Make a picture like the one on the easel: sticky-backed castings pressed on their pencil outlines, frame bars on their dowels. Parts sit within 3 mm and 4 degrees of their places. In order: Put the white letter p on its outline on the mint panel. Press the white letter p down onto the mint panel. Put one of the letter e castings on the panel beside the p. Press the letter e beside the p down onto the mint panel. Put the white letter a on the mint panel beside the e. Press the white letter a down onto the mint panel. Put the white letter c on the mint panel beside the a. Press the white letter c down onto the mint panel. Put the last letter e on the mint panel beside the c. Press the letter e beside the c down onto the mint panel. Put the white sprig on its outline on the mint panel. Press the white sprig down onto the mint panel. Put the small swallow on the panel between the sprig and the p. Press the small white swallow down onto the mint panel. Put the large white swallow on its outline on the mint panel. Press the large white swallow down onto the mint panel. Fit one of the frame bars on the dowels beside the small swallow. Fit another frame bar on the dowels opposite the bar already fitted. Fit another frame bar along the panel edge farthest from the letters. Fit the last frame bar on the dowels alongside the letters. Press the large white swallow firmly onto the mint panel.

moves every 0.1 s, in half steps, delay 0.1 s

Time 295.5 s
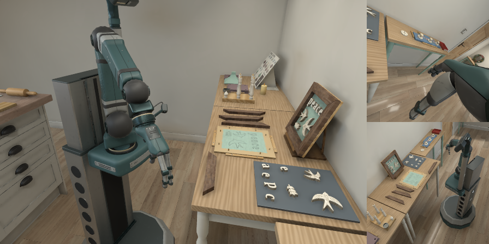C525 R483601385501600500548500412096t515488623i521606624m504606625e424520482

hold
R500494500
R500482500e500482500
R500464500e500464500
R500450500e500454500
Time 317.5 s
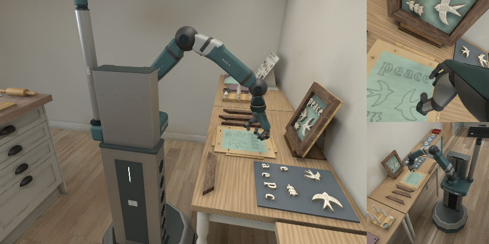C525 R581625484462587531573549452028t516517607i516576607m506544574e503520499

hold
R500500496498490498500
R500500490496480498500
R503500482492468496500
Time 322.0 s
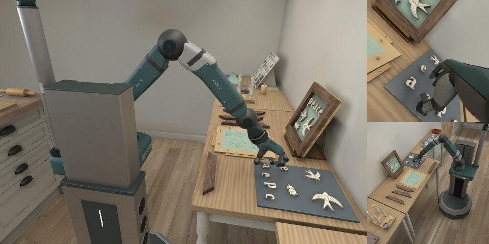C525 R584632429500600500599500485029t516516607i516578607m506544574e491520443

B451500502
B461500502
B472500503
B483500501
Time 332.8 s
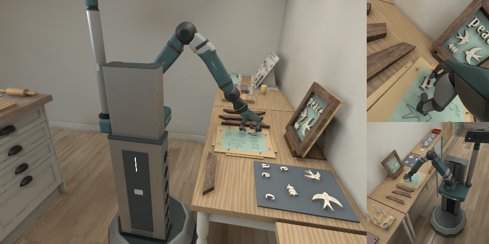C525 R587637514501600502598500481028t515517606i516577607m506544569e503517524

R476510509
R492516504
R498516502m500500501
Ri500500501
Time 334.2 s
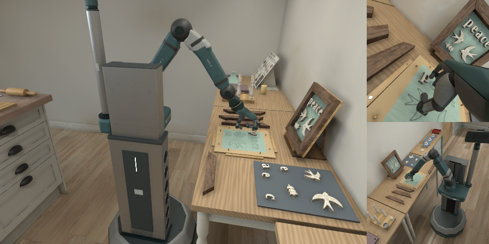C525 R584633510500600502597500477027t516518607i516577609m506544574e498514523

R517500399498518502500t500501500i500499499
R518500389498518502500t500501500i500497499
R518500391498518500500i500499500
R515500401498516500500
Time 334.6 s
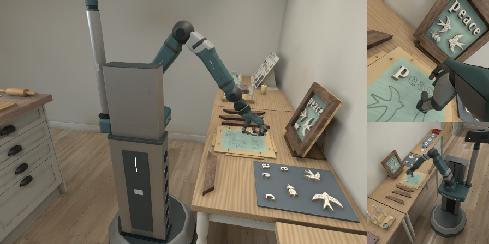C525 R587632493500600501594501467024t516520607i516574608m506544574e500516518

R510500424498512500500t500499500i500501500
R507500448
R501500472498502500500
hold
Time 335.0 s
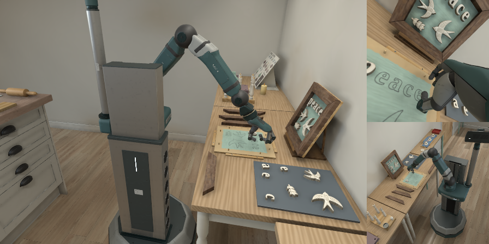C525 R590632477500600500591500459024t516520607i516574608m506544574e503519512

hold
hold
hold
hold
B497500500
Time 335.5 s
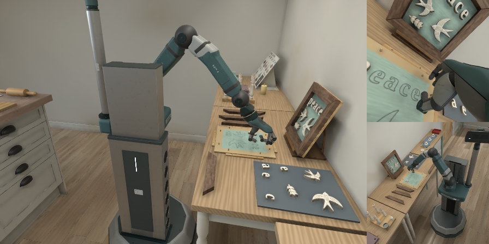C525 R589633476500600500591500459024t516520607i516574608m506544574e503520511

B487500500
B474500501
B460500503
B448500504
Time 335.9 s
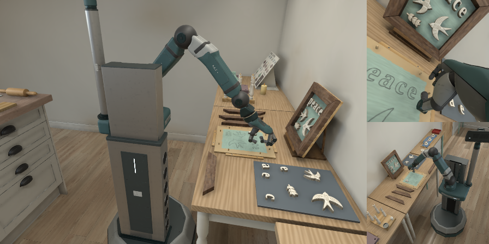C525 R588632472500600500591500459024t516520607i516574608m506544574e502520506

B440500504
B435500504
B434500505
B436499505
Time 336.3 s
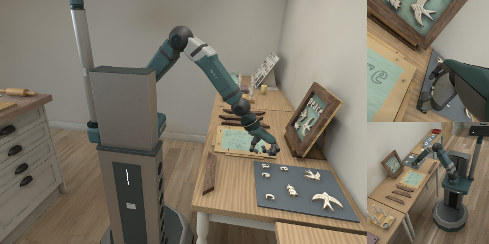C525 R583632447500600500592500460024t516520607i516574608m506544574e496520478

B442500504
B451500502
B463500501
B477500502
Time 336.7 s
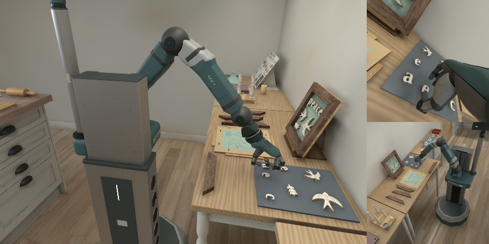C525 R579633427500600500592500461024t516520607i516574608m506544574e492520461

B490500501
hold
hold
hold
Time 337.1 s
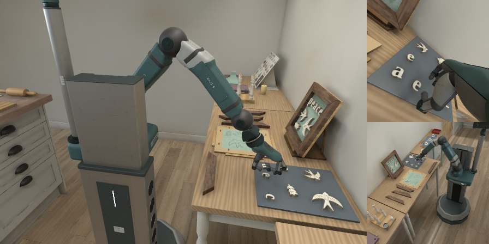C525 R579633423500600500592500461024t516520607i516574608m506544574e491520455

hold
hold
R500502502
R503508510500498500500
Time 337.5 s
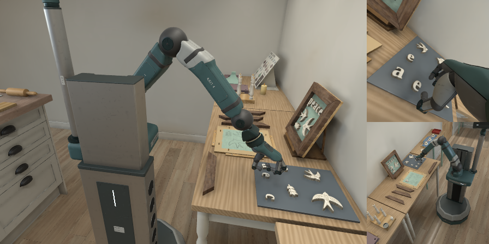C525 R578633423500600500592500461024t516520607i516574608m506544574e491520455

R507516519500496500500
R507524517
R503528510
R502530504
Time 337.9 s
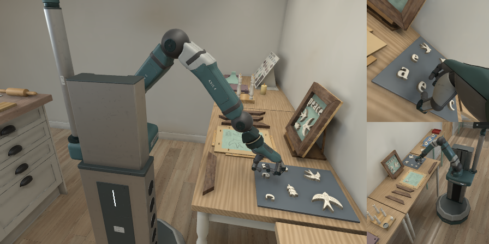C525 R579636425500600500593500463024t516520607i516574608m506544574e493521456

R500526502
R500516500
R500506500
hold
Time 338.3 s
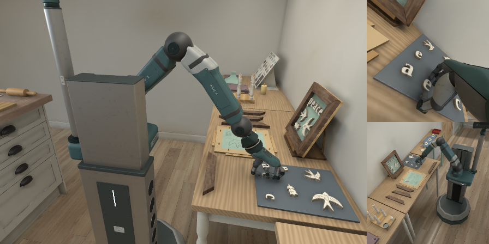C525 R580641425500600500593500463024t516520607i517574607m506544574e496523455

Rt501505500i501494500
Ri500499500
Rt500503499i500497499m500500499
Rt500506498i500494498m500500497
Rt500507498i501492498
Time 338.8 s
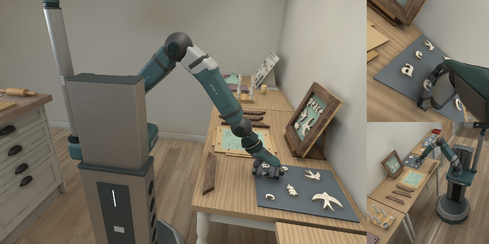C525 R580641425500600500593500463018t517524606i517571607m506544574e496523455

Ri501493498m500500497
Rt501506499i501494499m500500497
Rm500500497
Rt501507498i501493498m500500497
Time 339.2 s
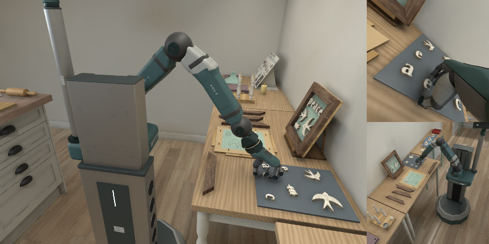C525 R580641425500600500593500463012t517527606i518566606m506544570e496523455

Rt501508497i501492497m500500497
Rm500500497
Rm500500497
hold
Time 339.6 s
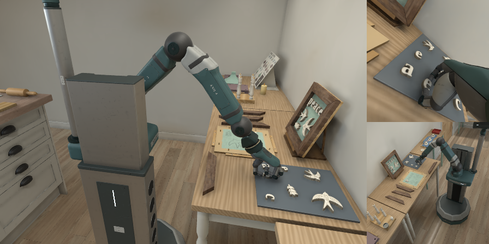C525 R580640425500600500593500463012t517528606i517566607m506544566e496523455

Rm500501498
R500498500
hold
R500496500
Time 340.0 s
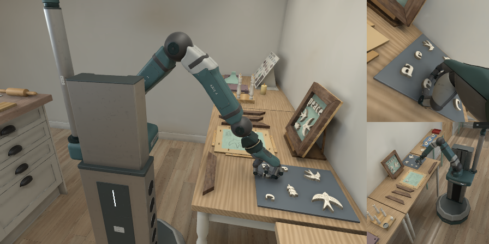C525 R580640426500600500593500463012t517528606i517566607m506545563e496523455

R500494500
R500480500
R500468504500498500500
R500468520500496500500
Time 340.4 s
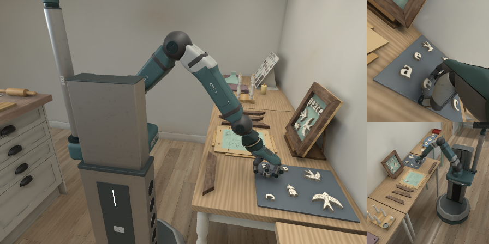C525 R580637426500600500593500463012t517528606i517566607m506545563e494521456

R501480540500492500500
R501492564500488500500
R502496584500484500500
R501498594500482500500
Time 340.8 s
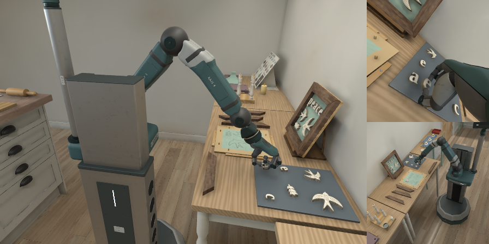C525 R580634435500600500595500469012t517528606i517566607m506545563e492519459

R501500592500482500500
R503500572500486500500
R502502550502490502500
R502500528
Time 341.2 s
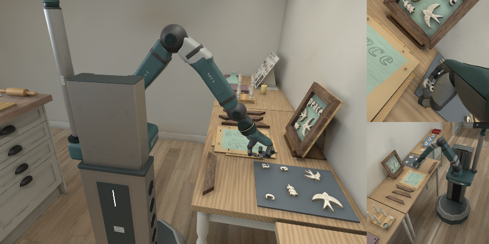C525 R580634452500600499598500481012t517528606i517566607m506545563e492517466

R501500512
hold
hold
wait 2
B503500500
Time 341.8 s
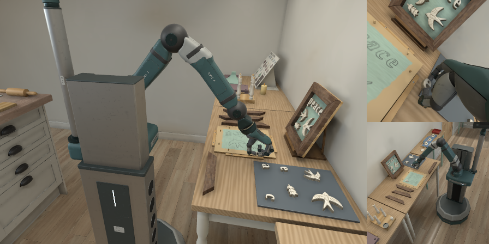C525 R580634453499600500598501481012t517528606i517566607m506545563e492517467

B513500500
B528500499
B542500499
B553500498
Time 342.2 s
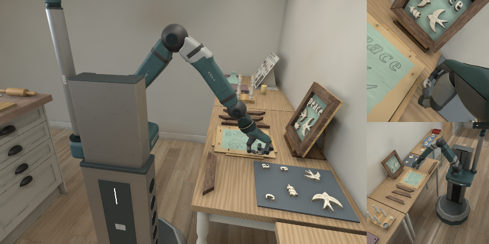C525 R581634458499600500598501481012t517528606i517566607m506545563e493517472

B561500498
B564500497
B563500497
B558500497
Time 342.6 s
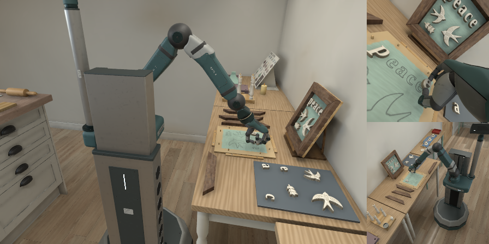C525 R586634481499600500598501481012t517528606i517566607m506545563e497517494

B550500498
B538500498
Rt500507498i502491497m500500499 B523500499
hold
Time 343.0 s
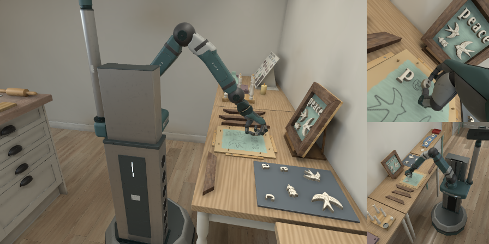C525 R590634501499600500598501480012t517528606i517566607m506545563e501517515

hold
hold
hold
hold
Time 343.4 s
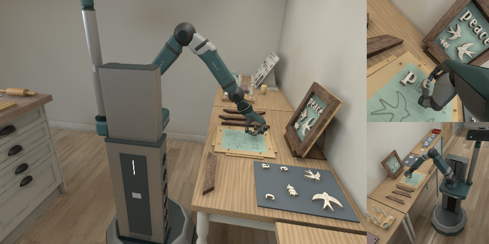C525 R590634502499600500598501480012t517528606i518566608m506545562e502517516

hold
R500512498
R500522498500500498500
R502520498
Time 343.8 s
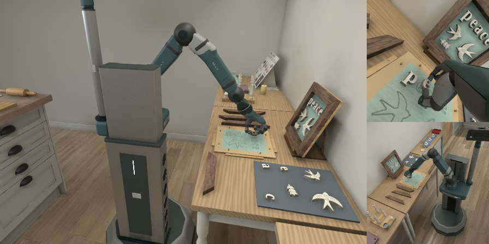C525 R590635502499600500598501480012t517528606i518566608m506545562e503518516

R500510500
hold
hold
hold
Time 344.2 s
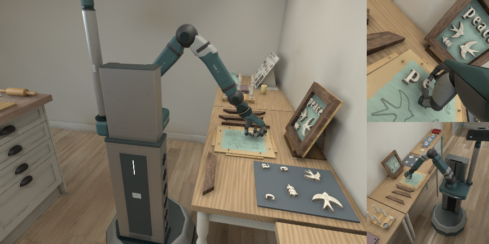C525 R590638502500600500598500480012t517528606i518566608m506545562e504519516

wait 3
R502504500
R502510500
R502512500
R500510498t500506498i501493497
R500506498t500502499i500498499
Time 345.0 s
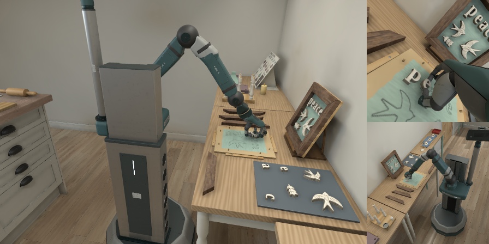C525 R591639502500600500598500480012t517528606i518566608m506545562e505520516

R500506500t500499500i500501500
Rt500496501i500503500
Rt499495500i499505500
Ri500504500
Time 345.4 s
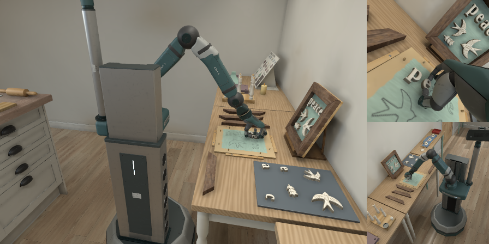C525 R591640502500600500598500480014t517526607i518567608m506545562e506520516

Rm500500501
Rt500499500i500502500
hold
R500498500
R500492500
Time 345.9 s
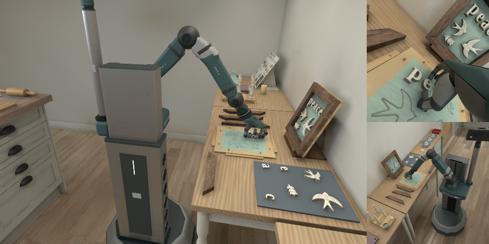C525 R591640502500600500598500480021t516522607i518572607m506545563e506521516

R500486500m500499503
R498482500i499500500m500499506
R494480504m500500506
R481486511500498500500m500500506
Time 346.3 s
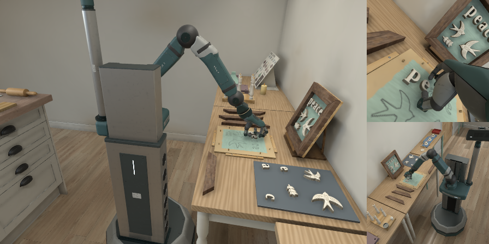C525 R591638502500600500598500480021t516522607i518572607m506544566e504519516

R471494516m500500505
R475504514500498500500
R486512507500498500500m500500502
R496516504m500500501
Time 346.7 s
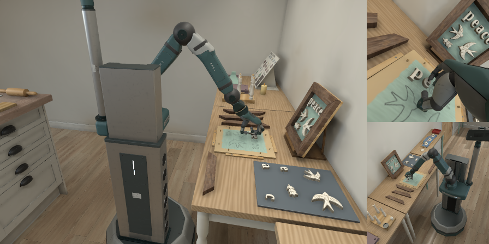C525 R586636504500600500598500481021t516522607i517572607m506544573e501517517

R498514502m500500501
R498510502i500500501
R498510500
Ri500500502
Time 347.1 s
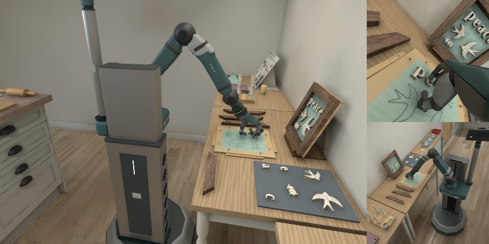C525 R586638505501600499598499482020t516522607i517571606m506544574e502517517

hold
Ri499501503
Ri499502503
hold
R498504500i499503504
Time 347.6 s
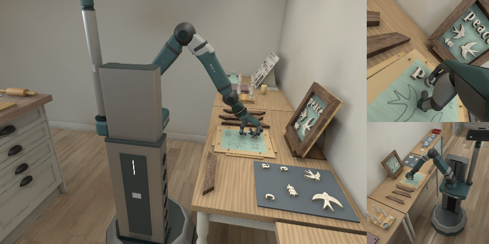C525 R586638505501600499598499482019t516522607i517570606m506544574e502517517

R500490500
R504476502
R518470507500498502500i499503502
R533474516500496502500t500498500i500502499
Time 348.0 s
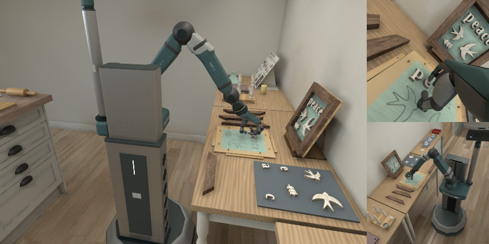C525 R586635505500600500598500482021t516522607i516573610m506544574e500516518

R550486527500492502500i500501498
R560496534500492502500t500498500
R554500529500494500500
R539500522500496500500i500500499
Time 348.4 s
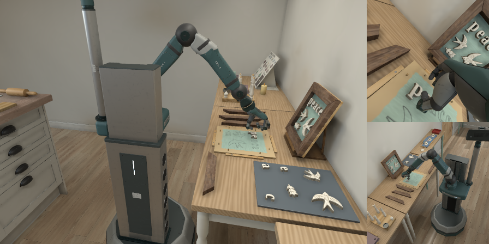C525 R596633510499600500599501487023t517520607i516574608m506544574e503518519

hold
R506498504
hold
hold
B499500500
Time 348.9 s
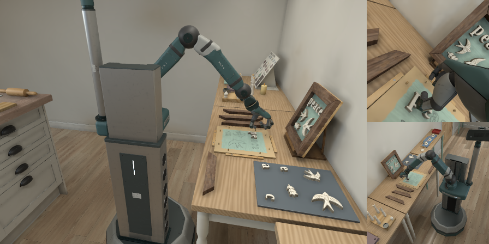C525 R600632512499600500599501488023t517520607i516574608m506544574e506520520

B493500500
B483500500
B470500500
B459500501
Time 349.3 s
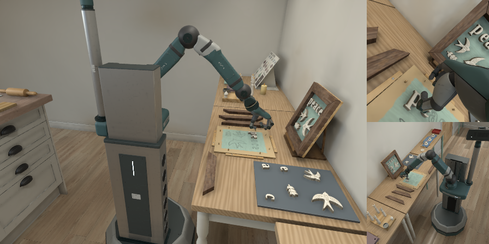C525 R599632510499600500599501488023t517520607i516574608m506544574e506520517

B449500501
B441500501
B435500501
B431500501
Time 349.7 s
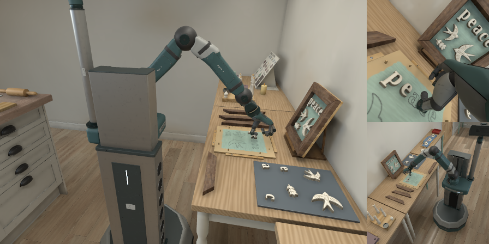C525 R595632491499600500599501488023t517520607i516574608m506544574e502520498

R500500500500500500500 B430500501
B430500501
B433500501
B438500501
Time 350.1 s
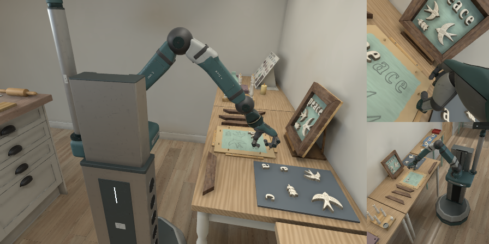C525 R590632463499600500599501488023t517520607i516574608m506544574e496520471

B446500501
B455500500
B465500500
B476500500
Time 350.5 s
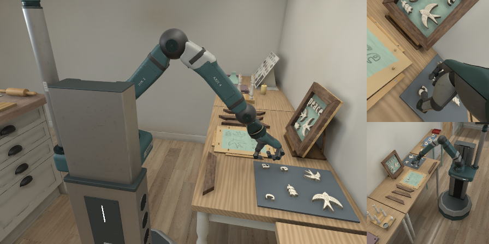C525 R585632441499600500599501489023t517520607i516574608m506544574e491520448

B489500500
hold
hold
R500508496 B500500500
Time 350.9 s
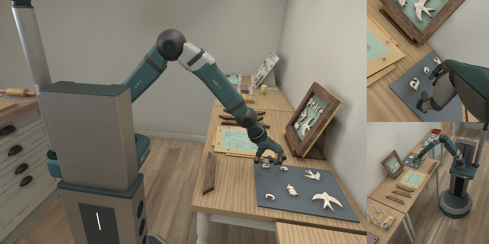C525 R584632435499600500599501489023t517520607i516574608m506544574e490520442

R499514488500502500500
R499512492
hold
hold
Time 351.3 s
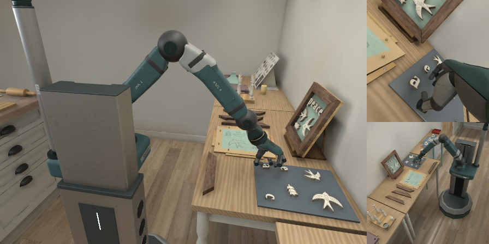C525 R584634434499600500599501488023t517520607i516574608m506544574e491521442

hold
hold
hold
R501508512500498498500
R502518522500496498500
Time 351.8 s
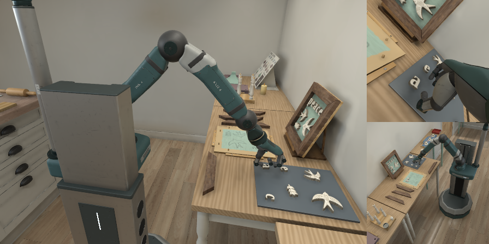C525 R584634434499600500599501488023t517520607i516574608m506544574e491521442

R501530518
R501532508
R500524502
hold
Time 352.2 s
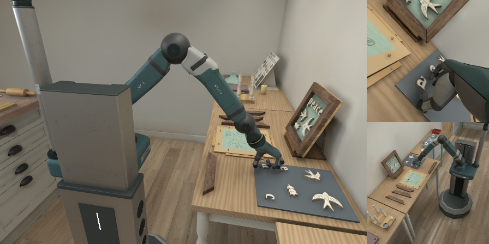C525 R584639437500600500599500490023t517520607i516574608m506544574e494524442

hold
Rt501505500i501494501
Ri501490501
Ri500495500
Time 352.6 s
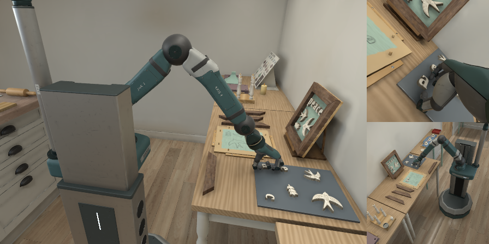C525 R584641437500600500599500490022t517521607i517573607m506544574e495524442

Rt500503500i501495500
hold
Rt500502500
Rt500503500i500499500
